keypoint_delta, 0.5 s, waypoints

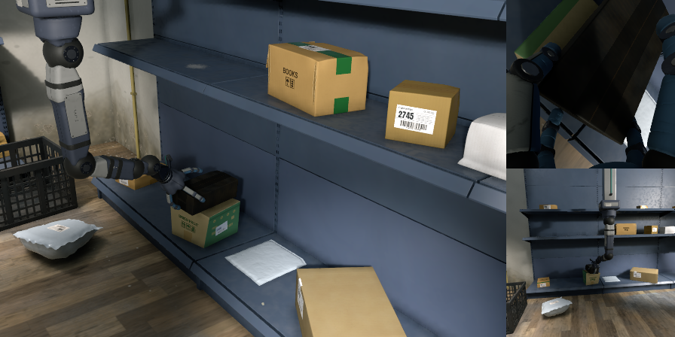R -245 862 1878, 41 67 62, 76 13 -64, 118, tips 0 -55 154, 91 0 144, -1 79 148, -69 1 147. Base. Camera 1217, 0 38 93, 100 -1 0

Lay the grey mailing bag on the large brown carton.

R498501500477497521526503480t500441473i523500484m500535481r455499482 B500500500
